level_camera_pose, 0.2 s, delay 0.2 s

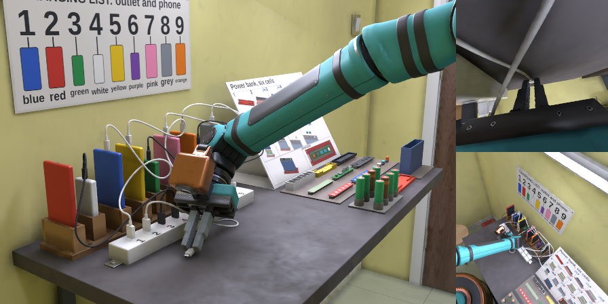R -67 364 814, -25 60 -76, 95 -1 -32, 11. Base. Camera 384, 0 23 97, 100 1 0
R483591453475560424595499468011 B500500500

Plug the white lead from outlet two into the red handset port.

R479570451473569433593500463000
